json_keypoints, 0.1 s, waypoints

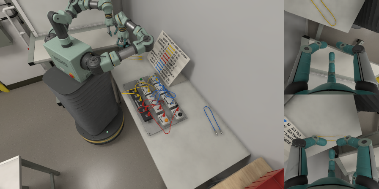R 425 -122 215, 0 0 -100, -2 100 0, 29, tips 0 -23 133, 20 11 132, -19 11 133. L 484 67 231, 0 -1 -100, -95 -33 0, 29, tips 0 23 147, 20 -11 147, -20 -11 147. Base. Camera -372 -865 1044, 47 33 -82, 58 -82 0
{"right": {"points": [424.7, -121.2, 334.9, 425.2, -146.3, 215.0, 424.2, -97.2, 214.8], "thumb": [0.0, -22.6, 132.5], "index": [19.7, 10.9, 132.3], "middle": [-19.5, 11.5, 133.1]}, "left": {"points": [483.6, 68.3, 351.3, 460.3, 58.6, 231.5, 506.9, 74.6, 231.2], "thumb": [0.0, 22.7, 146.9], "index": [19.6, -11.3, 146.6], "middle": [-19.6, -11.0, 146.6]}, "base": [0.0, 0.0, 0.000]}

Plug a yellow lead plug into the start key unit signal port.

{"right": {"points": [423.8, -128.4, 334.3, 424.5, -153.2, 214.3, 423.5, -103.6, 214.3], "thumb": [0.0, -21.6, 131.6], "index": [19.5, 10.7, 131.9], "middle": [-20.1, 11.5, 133.3]}, "left": {"points": [482.8, 60.7, 351.9, 459.0, 51.7, 231.9, 506.5, 68.1, 231.8], "thumb": [0.0, 23.3, 146.8], "index": [19.5, -11.2, 146.6], "middle": [-19.6, -10.9, 146.7]}}
